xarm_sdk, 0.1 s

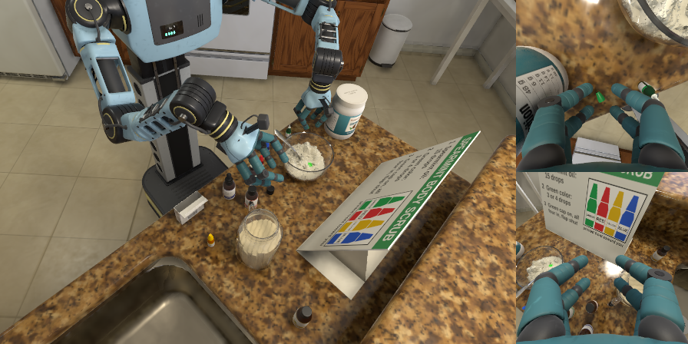R 656 -119 1135, 62 45 -64, 59 -81 0, 36, tips 19 -26 131, 19 26 131, -19 26 131, -19 -26 131. L 491 210 960, -1 0 -100, -38 -92 0, 24, tips 19 20 131, 19 -20 131, -19 -20 131, -19 20 131. Base. Camera 927 -445 1681, -42 43 -80, 64 76 7
right.set_servo_cartesian([655.8, -119.5, 1135.0, 179.9, -49.9, 36.2])
right.set_gripper_position(274)
right.move_thumb(18.6, -26.2, 131.0)
right.move_index(18.6, 26.1, 130.8)
right.move_middle(-18.6, 25.6, 130.5)
right.move_ring(-18.6, -25.7, 130.7)
left.set_servo_cartesian([490.9, 209.9, 959.7, 179.7, 0.2, -22.5])
left.set_gripper_position(183)
left.move_thumb(18.6, 20.1, 130.8)
left.move_index(18.6, -20.0, 131.2)
left.move_middle(-18.6, -19.6, 131.0)
left.move_ring(-18.6, 19.6, 131.0)
base.move(0.0, 0.0, 0.0)

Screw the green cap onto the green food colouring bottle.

right.set_servo_cartesian([655.9, -119.3, 1134.9, 179.9, -49.9, 36.2])
right.set_gripper_position(276)
right.move_thumb(18.6, -26.4, 130.9)
right.move_index(18.6, 26.5, 130.7)
right.move_middle(-18.6, 25.4, 130.5)
right.move_ring(-18.6, -25.5, 130.7)
left.set_servo_cartesian([490.7, 210.0, 934.0, 179.7, 0.2, -22.6])
left.set_gripper_position(181)
left.move_thumb(18.6, 20.4, 130.9)
left.move_index(18.6, -19.7, 131.2)
left.move_middle(-18.6, -19.8, 131.0)
left.move_ring(-18.6, 19.9, 131.1)
